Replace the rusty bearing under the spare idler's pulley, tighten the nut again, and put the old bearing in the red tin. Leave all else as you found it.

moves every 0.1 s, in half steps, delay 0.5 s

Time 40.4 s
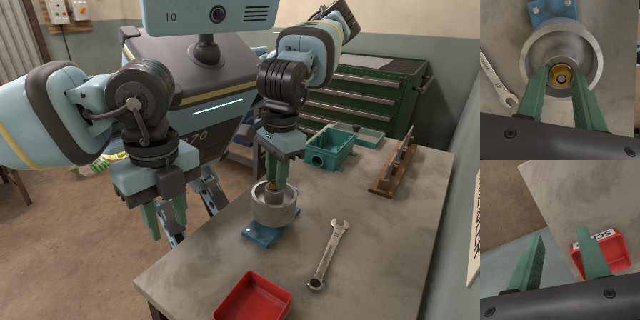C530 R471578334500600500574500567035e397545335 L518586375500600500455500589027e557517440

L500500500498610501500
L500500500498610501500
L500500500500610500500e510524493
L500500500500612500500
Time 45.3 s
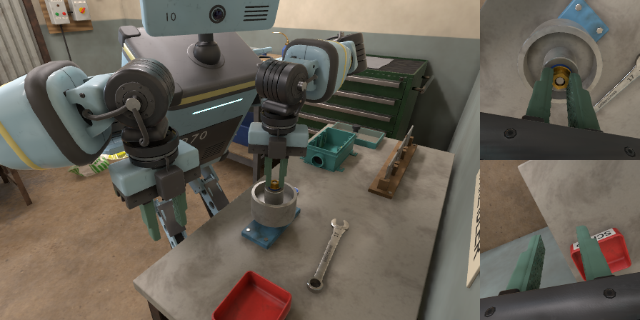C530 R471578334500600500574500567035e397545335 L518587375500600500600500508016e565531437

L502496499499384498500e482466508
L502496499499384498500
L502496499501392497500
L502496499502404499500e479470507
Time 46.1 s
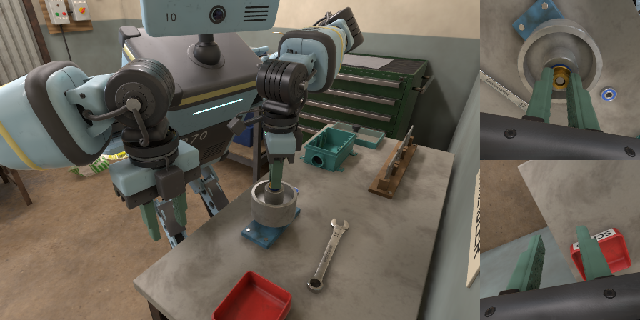C530 R471578334500600500574500567035e397545335 L518587375499600500477500597016e559519440

L502496499500500500511
hold
hold
hold
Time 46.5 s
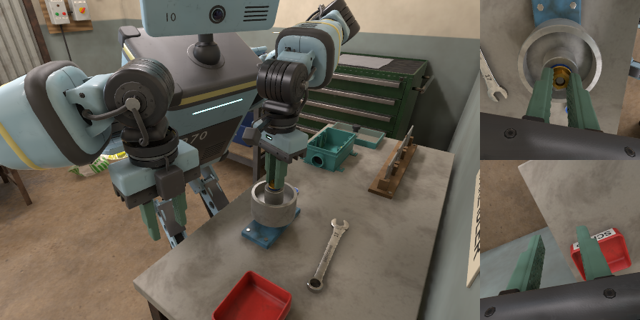C530 R471578334500600500574500567035e397545335 L518587375499600500440500580016e557516440

L498502501499506498500
L500500500500536500500
L500500500500572500500
L500502500500594500500e517524495
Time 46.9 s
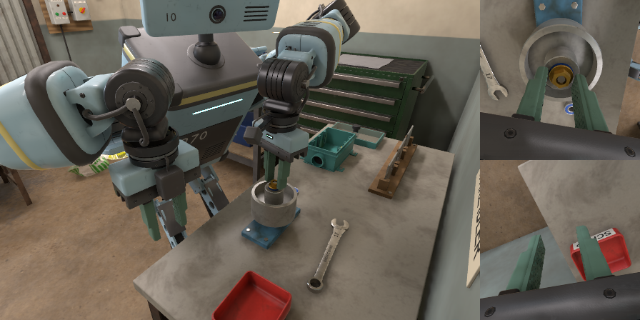C530 R471578334500600500574500567035e397545335 L518586375499600500440500580027e557516440

L500502500500606500500
L500500500500610500500e517528495
L500500500501610502500
L500500500501612502500e513526495
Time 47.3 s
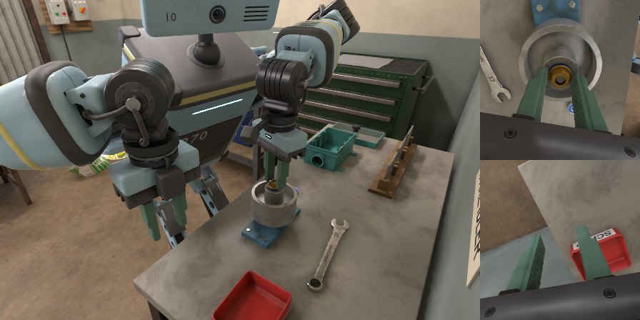C530 R471578334500600500574500567035e397545335 L518586375500600500456500590027e558519440

L500500500500612500500
L498500501500610500500
L500500500500610500500e509522496
L502500499500612500500
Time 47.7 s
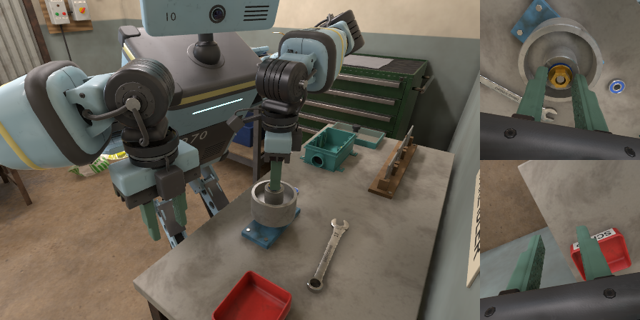C530 R471578334500600500574500567035e397545335 L518586375500600500533500594027e562525438

L500500500500612500500e507520497
L498500501501610502500
L500500500500610500500e504520494
L500502500500612500500
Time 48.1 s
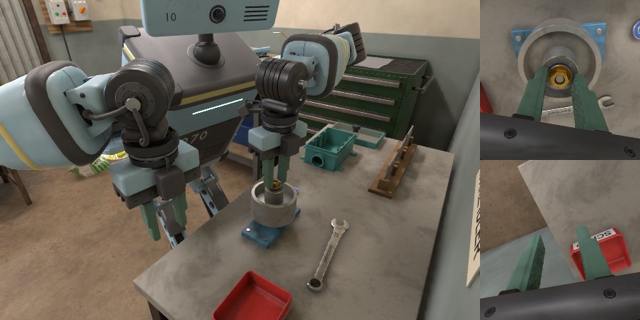C530 R471578334500600500574500567035e397545335 L518586375500600500592500539027e564530437

L500500500500612500500e506518498
L500500500501610502500
L500500500500610500500e503516497
L500502500498612501500
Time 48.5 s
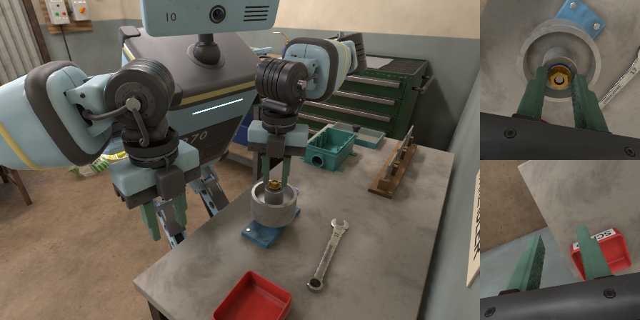C530 R471578334500600500574500567035e397545335 L518586375500600500590500457027e565535436

L500500500498610501500e503516497
L500500500500610500500
L500500500500610500500e501512497
L500500500500612500500
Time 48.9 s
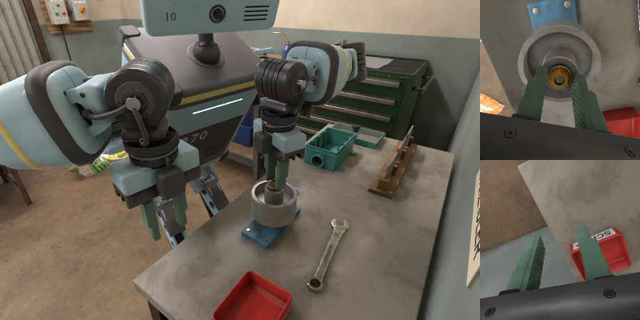C530 R471578334500600500574500567035e397545335 L518586375500600500529500404027e566539435

L500500500500610500500
L500500500500598500500e498510494
L500500500500582500481
L498500501500548500500
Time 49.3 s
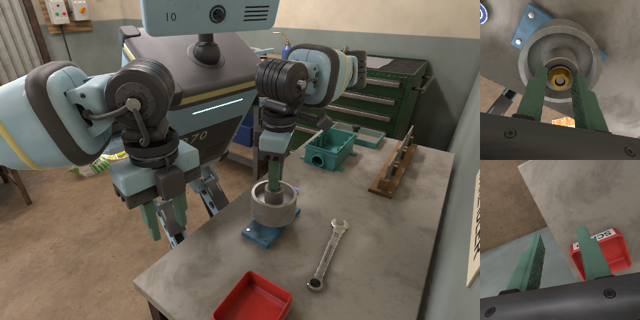C530 R471578334500600500574500567035e397545335 L518586375500600500448500414027e567543434

L498502501500516500500
hold
L500500500500494500500
L500500500500464500500
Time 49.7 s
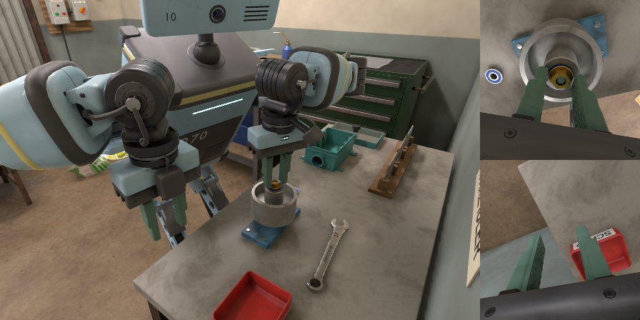C530 R471578334500600500574500567035e397545335 L518586375500600500403500474026e567545434

L500500500500430500500e499486503
L500500500500404500500
L500500500500394500500
L500500500500390500500e500484504
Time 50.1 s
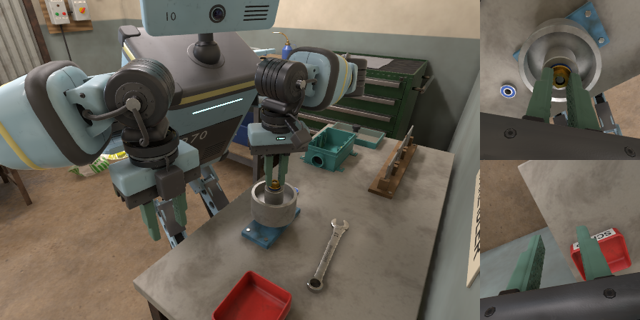C530 R471578334500600500574500567035e397545335 L518586375500600500401500488016e567546433

L500500500500390500500
L500500500502390499500
L500500500502388499500e498482505
L500500500500388500500
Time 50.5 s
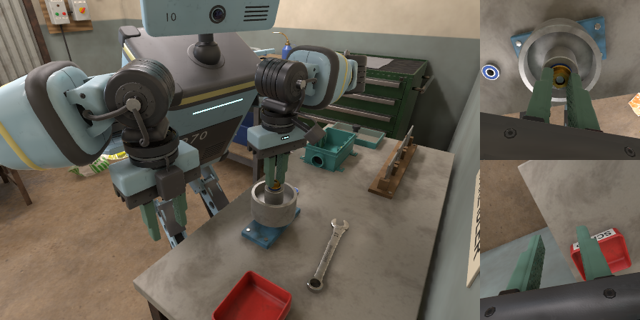C530 R471578334500600500574500567035e397545335 L518586375500600500423500437016e567544434

L500500500500388500500e498482505
L502500499502388499500
L502500499502388499500e495480504
L502500499499390498500
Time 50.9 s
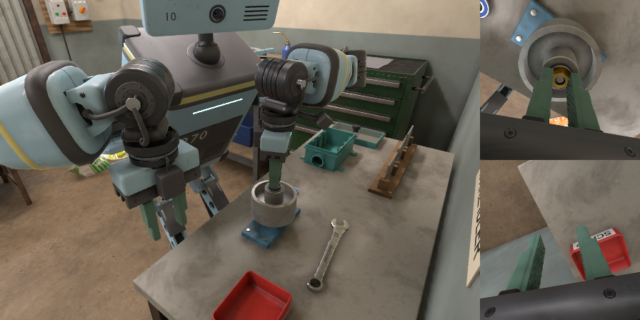C530 R471578334500600500574500567035e397545335 L518586375500600500494500400016e566540435

L502500499499390498500e494474507
L502500499500388500500
L502500499500388500500
L502500499502388499500e491476504
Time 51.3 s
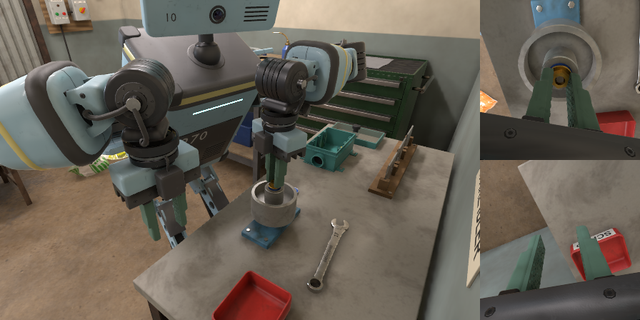C530 R471578334500600500574500567035e397545335 L518586375500600500571500429016e566536436

L502500499502388499500
L502500499501390497500e487472505
L502500499501390497500
L502500499499388498500e486470508
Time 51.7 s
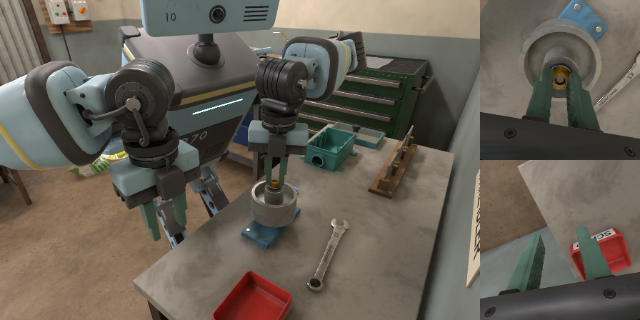C530 R471578334500600500574500567035e397545335 L518586375500600500600500505016e565532437

L502500499499388498500
L502500499501388497500e483472505
L502500499501390497500
L502500499502402499500e481470506
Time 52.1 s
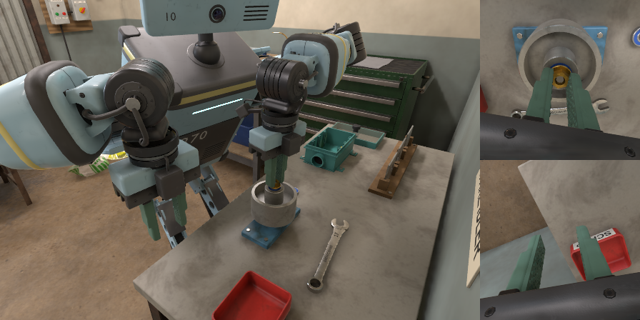C530 R471578334500600500574500567035e397545335 L518586375499600500563500578016e563526438

L502500499500418500500
L502500499499450498500
hold
hold
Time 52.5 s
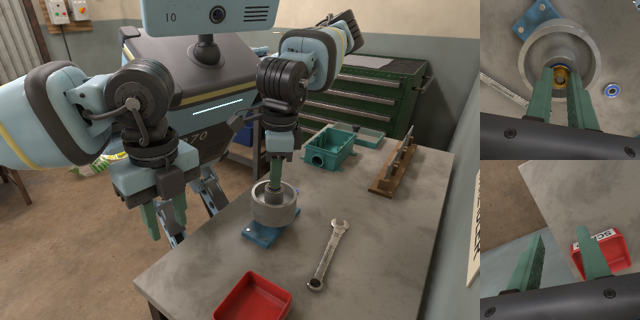C530 R471578334500600500574500567035e397545335 L518586375499600500494500600016e560521439

hold
L502500499500502500511
hold
hold
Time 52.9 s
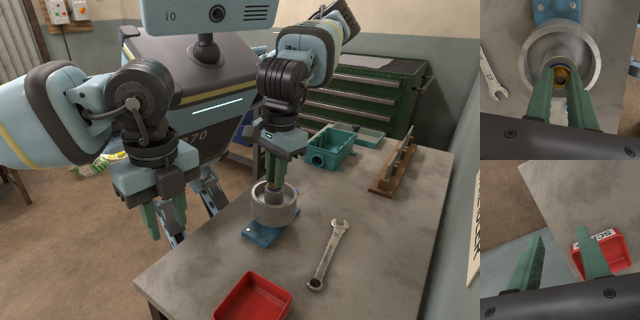C530 R471578334500600500574500567035e397545335 L518586375500600500439500579016e557516440

hold
L498500501500520500500
L498500501500554500500
L500502500500584500500e513522495
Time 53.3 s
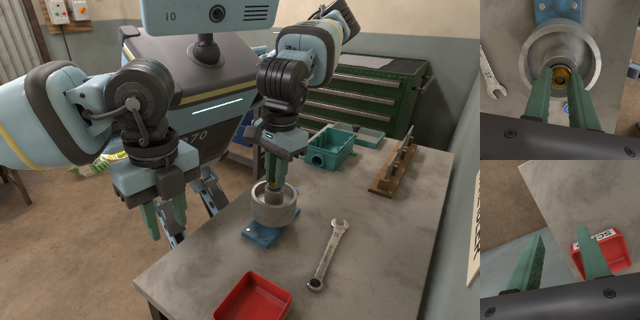C530 R471578334500600500574500567035e397545335 L518586375499600500439500579027e557517440

L502500499500602500500
L500500500500608500500e515526494
L500500500500610500500
L500500500500610500500
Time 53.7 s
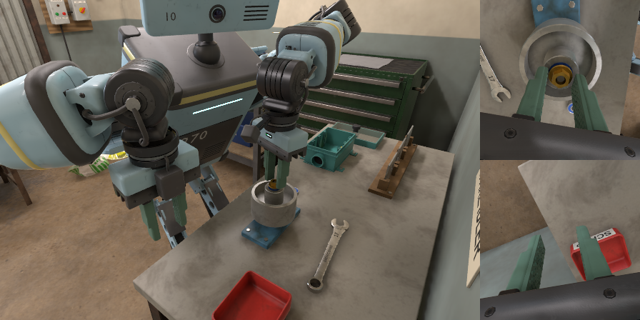C530 R471578334500600500574500567035e397545335 L518586375499600500455500589027e558518440

L500500500500610500500e513526495
L500500500501612502500
L500500500501612502500e509522496
L500502500500612500500
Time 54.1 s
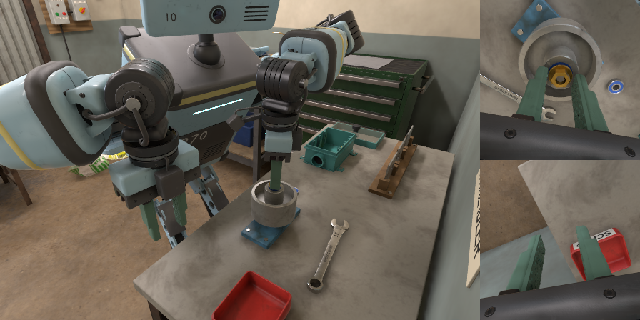C530 R471578334500600500574500567035e397545335 L518586375500600500532500595027e561524438

L498500501500610500500
L500500500500610500500e507522495
L502500499500612500500
L500500500500612500500e506518498
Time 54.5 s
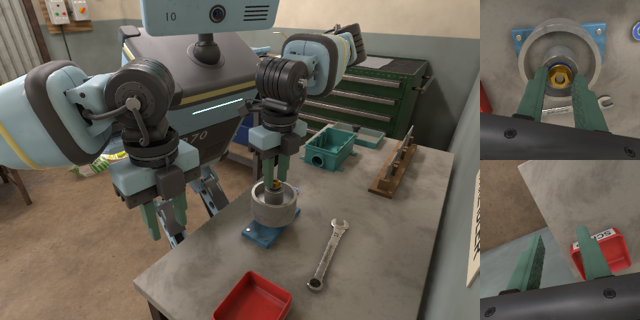C530 R471578334500600500574500567035e397545335 L518586375500600500592500539027e564530437

L500500500500610500500
L500500500501610502500e502516495
L500500500501610502500
L500502500498612501500
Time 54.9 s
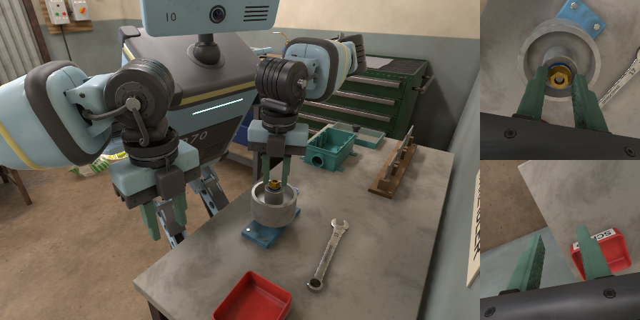C530 R471578334500600500574500567035e397545335 L518586375500600500591500458027e565535436

L500502500498612501500e503516497
L500500500500610500500
L500500500500610500500e501512497
L500500500500612500500
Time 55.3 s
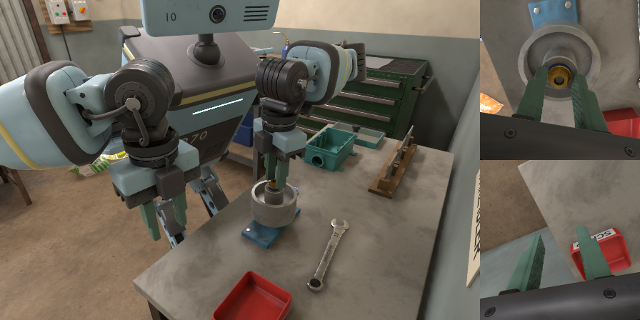C530 R471578334500600499574500567035e397545335 L518585375500600500530500405027e566539435

L500500500500612500500
L500500500500604500500e502512499
L498500501500592500500
L498500501500566500481
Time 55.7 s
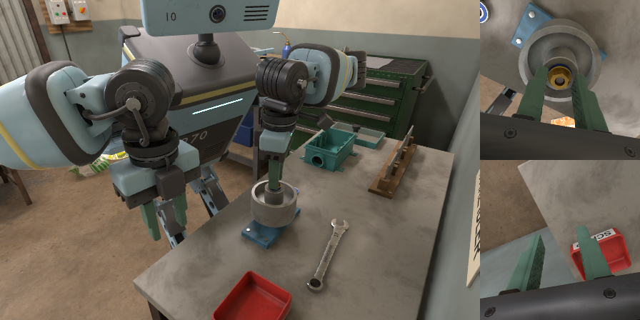C530 R471578334500600500574500567035e397545335 L518586375500600500449500414027e567543434

L500500500500530500500
hold
L502500499500500500500
L502500499500480500500
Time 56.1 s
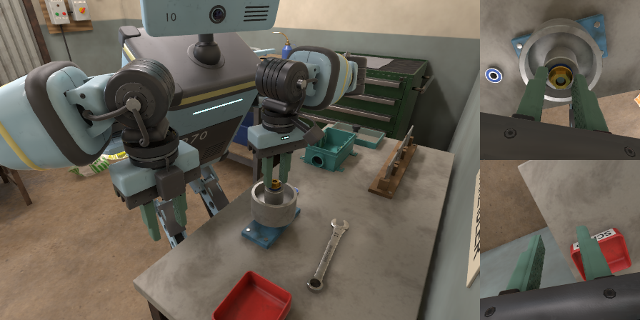C530 R471578334500600500574500567035e397545335 L518586375500600500403500474027e567545433

L502500499500446500500e502488506
L502500499500416500500
L502500499500398500500
L502500499500390500500e499486503
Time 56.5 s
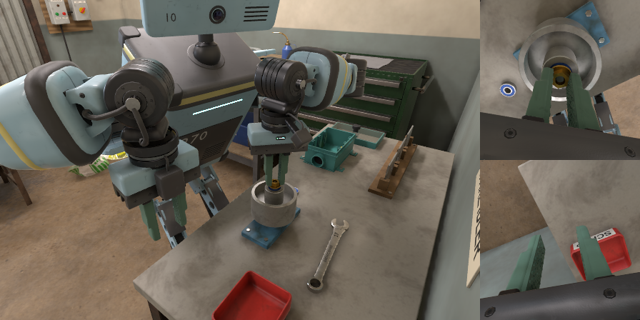C530 R471578334500600500574500567035e397545335 L518586375500600500401500487016e567546433

L502500499499388498500
L502500499499388498500e497480503
L502500499500388500500
L502500499502390499500
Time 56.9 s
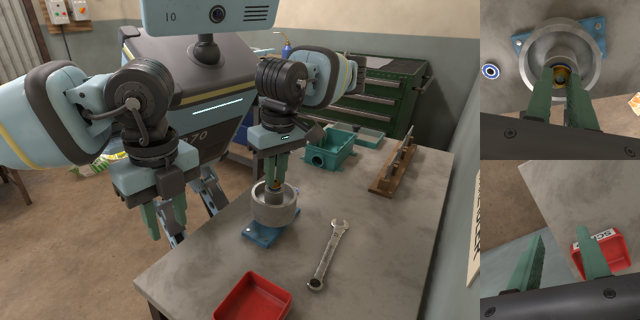C530 R471578334500600500574500567035e397545335 L518586375500600500423500436016e567544434

L502500499502388499500e495478504
L502500499502388499500
L502500499501390497500
L502500499499390498500e495478504
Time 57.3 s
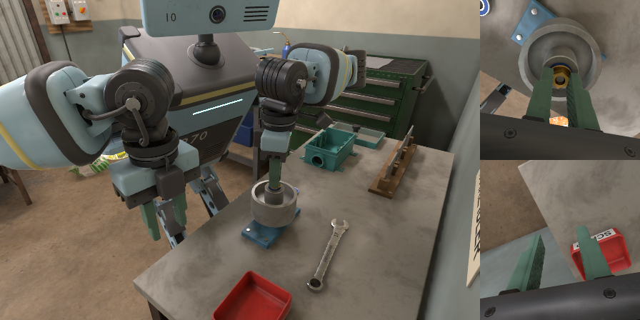C530 R471578334500600500574500567035e397545335 L518586375500600500495500400016e567541435

L502500499500390500500
L502500499500388500500e494474507
L502500499501388497500
L502500499502390499500
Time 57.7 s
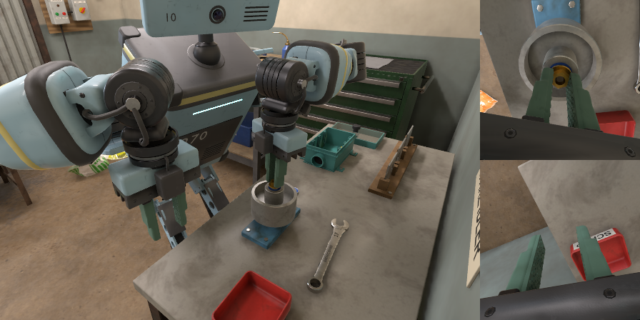C530 R471578334500600500574500567035e397545335 L518586375500600500571500430016e566537435

L502500499500388500500e495476509
L502500499499388498500
L502500499501390497500
L502500499501390497500e488472507
